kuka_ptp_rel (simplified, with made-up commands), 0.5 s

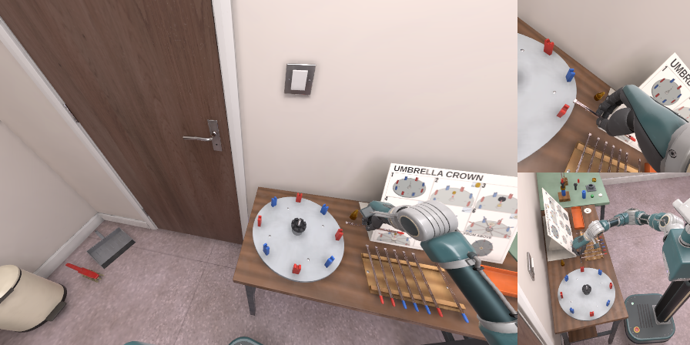R joints 32 49 -31 112 40 -78 30, 547 -211 120, 0 -1 -100, 99 13 0, 0, tips 15 40 124, 24 55 125, 7 55 125, -10 43 56, -22 42 51. Torso joints 659. Base. Camera 131 25 638, 70 26 -67, 34 -94 0

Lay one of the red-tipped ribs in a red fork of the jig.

PTP_REL {A1 12.20, A2 -10.43, A3 -8.77, A4 -14.32, A5 22.01, A6 2.97, A7 -40.53}
GRIP(0.5)
